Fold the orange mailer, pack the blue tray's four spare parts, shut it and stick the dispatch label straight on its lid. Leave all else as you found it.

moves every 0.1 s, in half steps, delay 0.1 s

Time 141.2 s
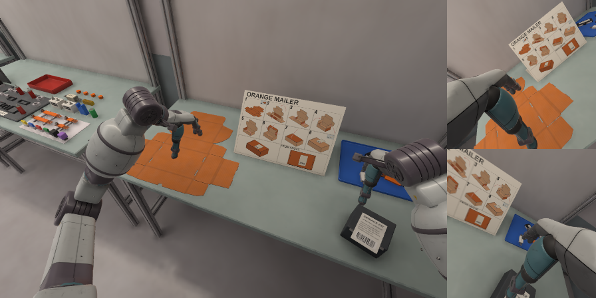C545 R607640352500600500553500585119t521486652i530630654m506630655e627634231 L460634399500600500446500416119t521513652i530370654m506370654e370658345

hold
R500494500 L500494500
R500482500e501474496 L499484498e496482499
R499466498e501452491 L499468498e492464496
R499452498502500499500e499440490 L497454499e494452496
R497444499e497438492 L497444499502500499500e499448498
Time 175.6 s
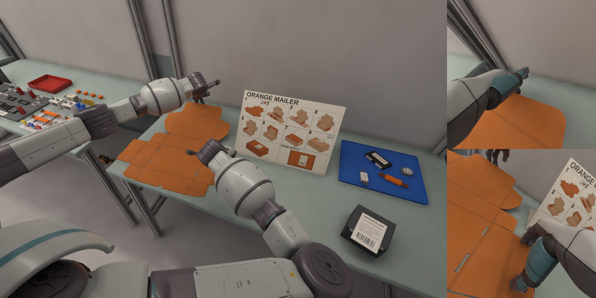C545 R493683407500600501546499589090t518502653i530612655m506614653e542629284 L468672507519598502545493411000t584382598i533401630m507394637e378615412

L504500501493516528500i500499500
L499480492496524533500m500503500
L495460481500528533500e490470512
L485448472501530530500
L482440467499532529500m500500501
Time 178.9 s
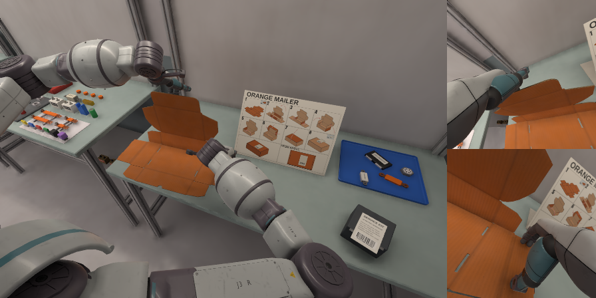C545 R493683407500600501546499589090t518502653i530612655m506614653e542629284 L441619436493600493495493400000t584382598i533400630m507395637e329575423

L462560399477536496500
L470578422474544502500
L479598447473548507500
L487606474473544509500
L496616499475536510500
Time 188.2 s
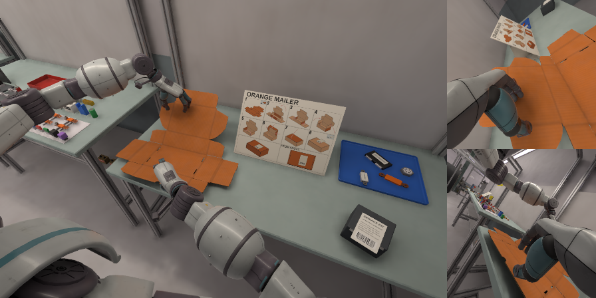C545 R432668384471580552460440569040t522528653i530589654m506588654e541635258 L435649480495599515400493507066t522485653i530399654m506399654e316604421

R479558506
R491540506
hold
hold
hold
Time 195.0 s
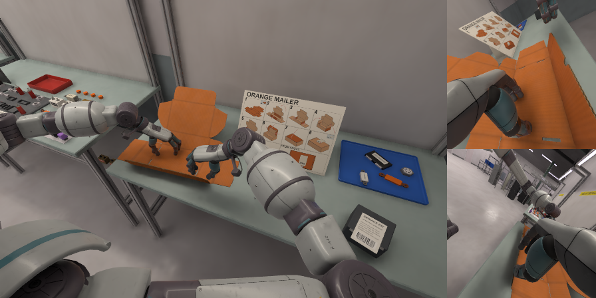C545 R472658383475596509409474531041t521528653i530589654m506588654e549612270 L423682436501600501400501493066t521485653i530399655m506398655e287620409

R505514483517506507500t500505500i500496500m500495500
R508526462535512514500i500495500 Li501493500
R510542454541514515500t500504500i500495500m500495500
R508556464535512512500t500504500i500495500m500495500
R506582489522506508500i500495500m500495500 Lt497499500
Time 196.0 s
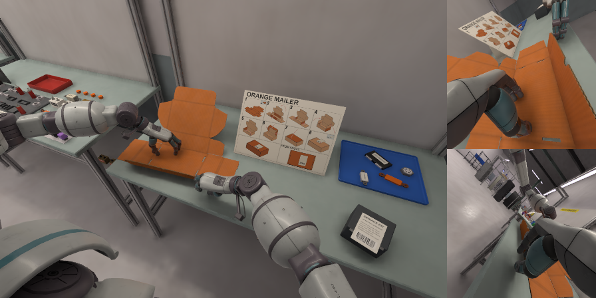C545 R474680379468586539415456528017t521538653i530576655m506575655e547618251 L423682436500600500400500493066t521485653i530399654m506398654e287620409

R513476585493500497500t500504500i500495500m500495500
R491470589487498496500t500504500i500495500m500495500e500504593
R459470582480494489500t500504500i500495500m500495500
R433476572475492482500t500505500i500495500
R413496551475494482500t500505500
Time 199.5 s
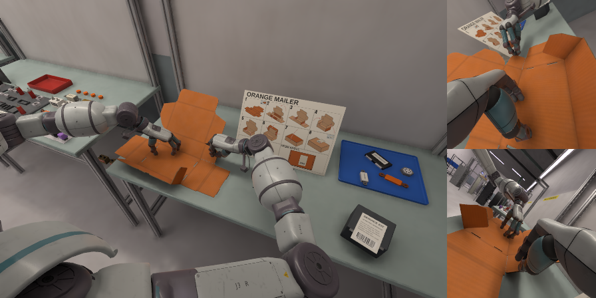C545 R479673424460586532427449545001t509536654i529555652m506559653e538635289 L423683436500600501400500493066t518494653i529412653m506404653e287620409

R415538571489504498500e468510583 Lt503487500i501489502m500496501
R464530551t505508499i500505501m500502501e474518547 Lt503490500i501488502m500496501
R493514521t503506499i500502500m500502500 Lt502492500
Lt502493500i500489502m499497501
Lt502493500i500488502
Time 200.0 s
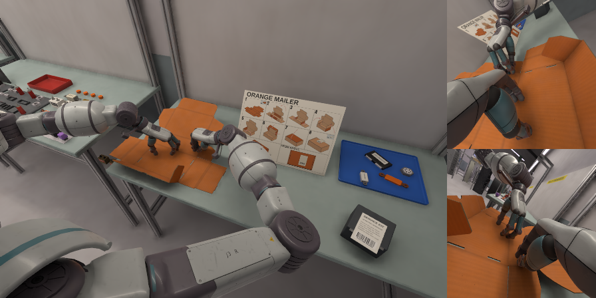C545 R461678436467591525427458554000t519550654i530562654m506563655e534633306 L422683436499600500400499493062t520491653i530413653m507403653e287619409

Rt503507498i499498499m500499499 Lt502494500
Rt503508498i499497499m500498500 Li501487502
Rt503509497m500498499 Lm500496501
Lt502494501
R505508505t503507498m500498499
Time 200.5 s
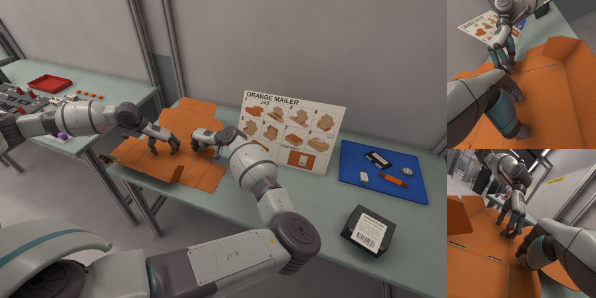C545 R461678436466591525427458554000t519551653i530563654m506564654e534633305 L422683436500600500400500493063t519492652i529413652m506404653e287619409

R505510507t503506499i500497499m500499500
R506510509t503502499i500500499m500499500
Rt503501499i500501500m500500501 Li500486502
Rt503506498i500498499m500499499
R503506504t504517495i499490497m500495498
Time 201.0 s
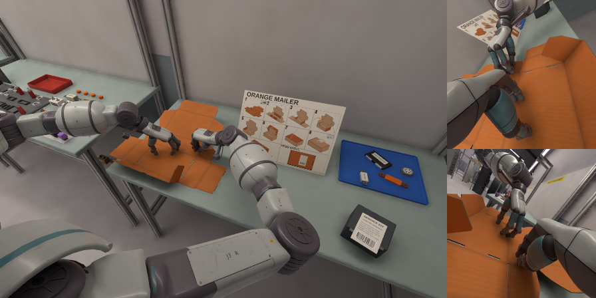C545 R462679437466591525427458554000t519550653i530564654m506564654e533634305 L422683436499600500400499493063t519491653i529413652m506404653e288619409

Rt504520493i499488495m501494497
Rt504516495i500490496m501495498
Rt504509497i500494498m500498499
Rt504511496i500493497m500497498
Rt503510496i499493497 Lm500495502
Rt504513495i499492496
Rt503513495
Rt503508497i500495498m500498499
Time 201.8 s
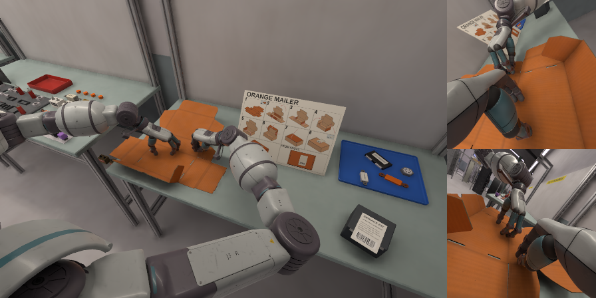C545 R462679437466591525427458554000t519552652i530563654m506563654e533634305 L422683436499600500400499493063t519491653i529413652m506404653e288619409

R502498500t502501499i501500500m500501500
R498484488t502500499
R498470474500504500500
R502458463498510498500m500499500
R506450454495518497500t501502500e540442450
R516442449493528495500e547420441
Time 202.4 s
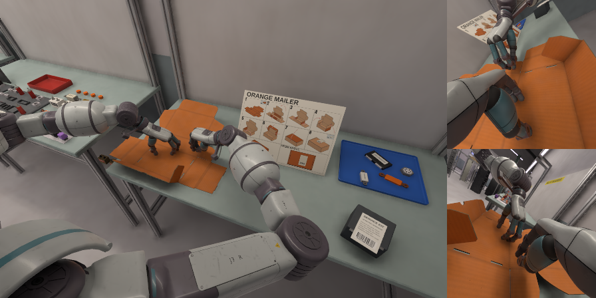C545 R461673431468591526429459557000t519551652i531564654m506564654e537630300 L422683436499600500400499493063t519492653i529413652m506404653e288619409

R523442443491534493500
R530450436488538492500
R533464431484538491500
R540478428482538489500
R543492434480536489500
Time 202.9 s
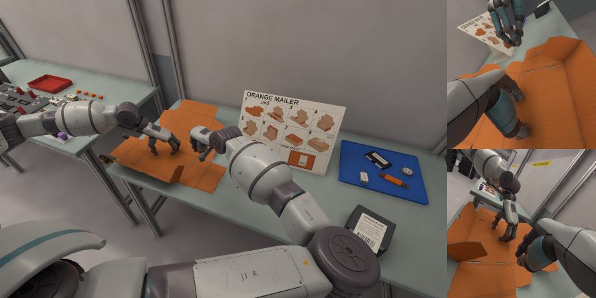C545 R467659414483595526446469579000t519551652i531564654m506564654e548610283 L422683436499600500400499493063t519491653i529412652m506404653e288619409

R531500458486524492500
R514504487
hold
R503506508
hold
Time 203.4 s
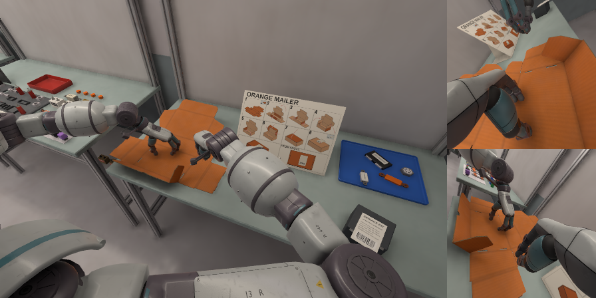C545 R473657404492598520460479589000t519551652i531564654m506564654e550606274 L422683436499600500400499493063t519491653i529412652m506404653e288619409

hold
R504520501492522501500t501498500i500504501m500504501 L504496499
R508534501488544502500t501481502i500519503m500519502 L505452503500498500500
R508538499486554502500t501466502i502537503m500534503 L515410528500484500500i501493501e504462513
R507532493488556500500t501461500i499533500m500532500 L523386551502468498500e518450521
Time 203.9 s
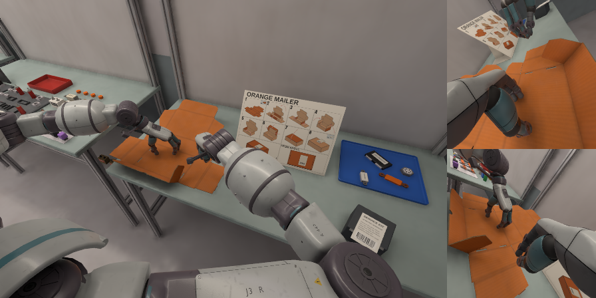C545 R475661404494599516473483595005t520546653i531571656m506570655e549609275 L423679436499600500400499493066t521486653i529401654m506399655e287618409

R505530491487556498500i499522498e490526534 L532390566502458500500
R507534495487556498500i499512498m500513498e487526543 L538402577504452501500
R508536497487556498500e484528549 L548418591507446503500
R510538496486554498500t501500500i499502499 L555434598509442505500
R507534495486552500500t500501500 L560444603511438506500
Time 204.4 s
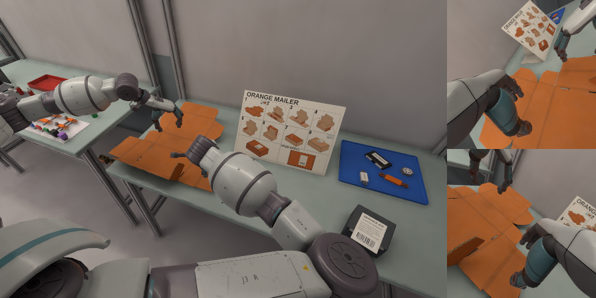C545 R477669402498600507522494597080t521507653i531608655m506607655e546616284 L431653454498600501410499456066t521485653i530399655m506399655e297607416

R507532495488548500500 L561448605514438508500e611466530
R504522497491530497500 L563452607514438508500e624460525
L563450607514438508500e635458519
R500502500500502498500 L560452601514440508500e638458511
L552458591514446508500e634460503
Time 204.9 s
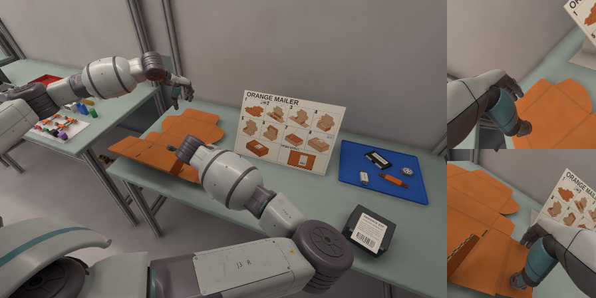C545 R478675401499600499552502585080t521508653i530608655m506608655e543621293 L447639481490599506447500415066t521485653i530399655m506399655e327598423

L534474557511466506500
hold
hold
hold
hold
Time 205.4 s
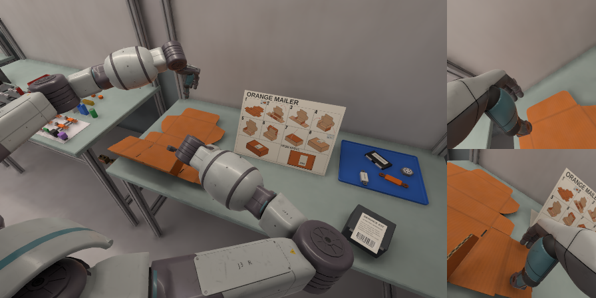C545 R478675401499600499552501585080t521508653i530608655m506608655e543621293 L454633494485598508470503405066t521485653i530399655m506399655e346592423

L502502500500500500500
R502500498
R499498496
R497498496
L500500500
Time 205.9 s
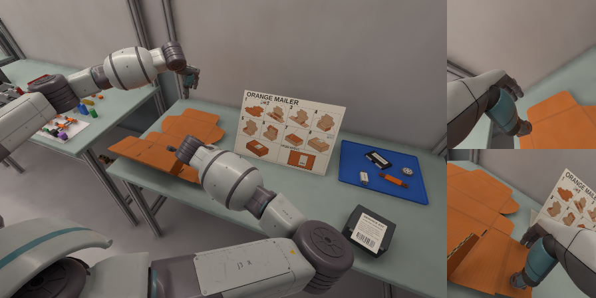C545 R478675401499600499552501585080t521508653i530608655m506608655e543621292 L454633494485598509470504405066t521485653i530399655m506399655e346592423

hold
hold
Lt501500500i500499500
Lt523488501i500487499m500493501
Lt555461490i503460491m499473502
Lt565434470i506439476m500442493
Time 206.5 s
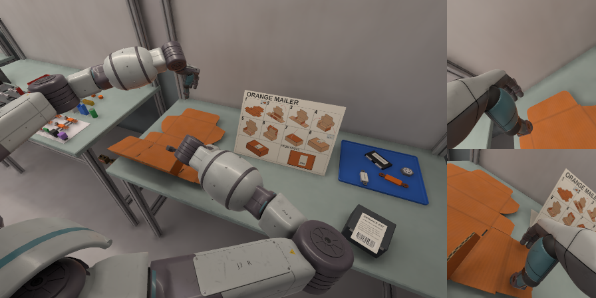C545 R478675400499600499552501585080t521508653i530608655m506608655e543621292 L454633494485598509470504405067t528483654i530395655m506397655e346592423

Lt540418450i506449474m500429475
Lt495423447i504468476m501445470
Lt481453466i502486487
Lt485482488i501493493m500493494
Lt496497499i499509507m500506505
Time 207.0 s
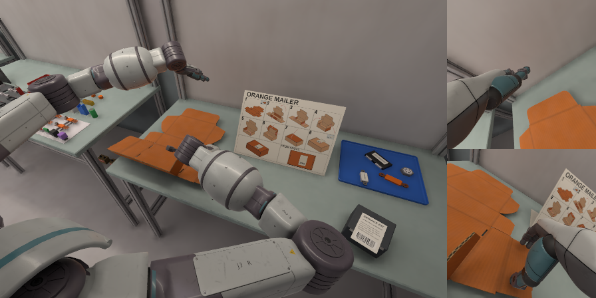C545 R478675400499600499552501585080t521508653i530608655m506608655e543621292 L454633494485598509470504405038t581378594i537326623m506313629e346592423

Lt502503503i497538518m500529518
Lt502504504i496562512m500559517
Li497556498m501566502
Lt506504501i499532493m500545494
Lt505503500i500511496
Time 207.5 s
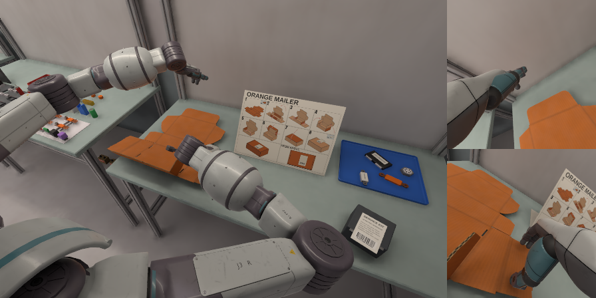C545 R478675400499600499552501585080t521508653i530608655m506608655e543621292 L454633494485598509470504405000t579378596i533387636m507373646e346592423

Lt503503502i500504497m500508496
hold
L503512506500498502500
L517556530503486508500
R500508500 L531604553504474511500
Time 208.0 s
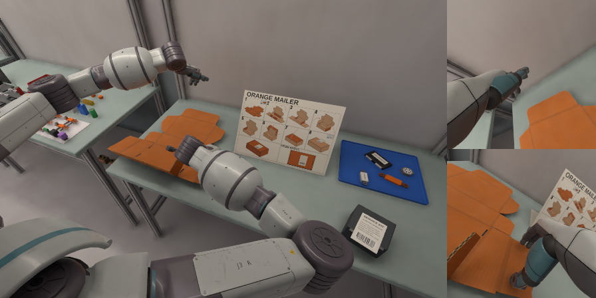C545 R478675400499600499552501585080t521508653i530608655m506608655e543621292 L454634494484598509470504405000t583382598i533399630m507395638e346593423

R502534500 L537628561504472513500e621540473
R504556499 L531624553506476513500e616538466
R502554500 L518604531507486507500e579542474
R500536498 L506580509505494503500e535538482
R495536497 L496544503
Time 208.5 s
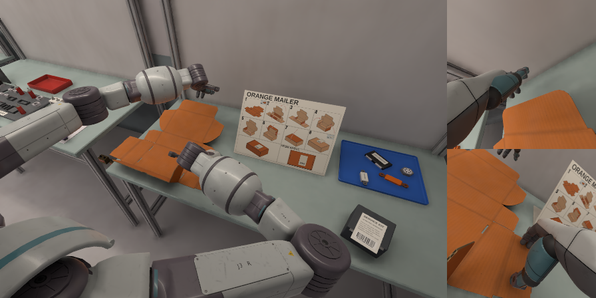C545 R478682401499600499552501585078t521508653i530607654m506607654e542624291 L461662506473596506490504401000t583382598i533399630m507395638e373602417

R498544498m500502501 L498518502
Ri501501500
Rt502499500
Rt502499501
R497544496m501503502
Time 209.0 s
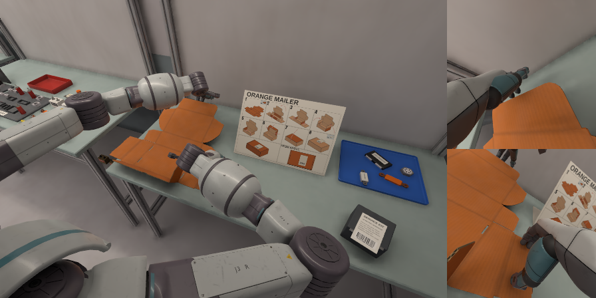C545 R478683400500600501552500585079t520508653i529607654m505607653e542625291 L460667506473596508490505401000t583382598i533399630m507395638e374605416

Rt502499501i501502501
Ri502502501
Rm501503502 L505506507
R498546498 L506508511
Rt502498501m501503502 L506508509500500500500
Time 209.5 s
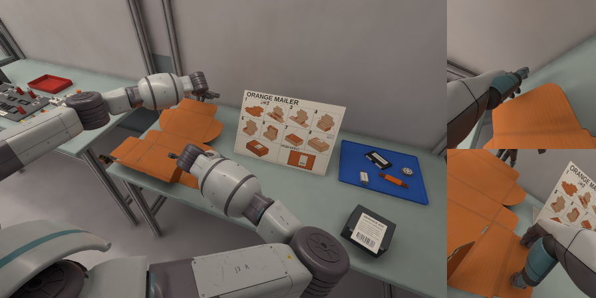C545 R478683400500600501553500585078t521509653i530607655m506608654e542625291 L460667506473596508490505401000t583382598i533399630m507395638e374605416

Rt503497501i501503500
Rm501504502
Rt503497500
L500508502
Rm501505502 L494508487
Ri501504500 L486506468
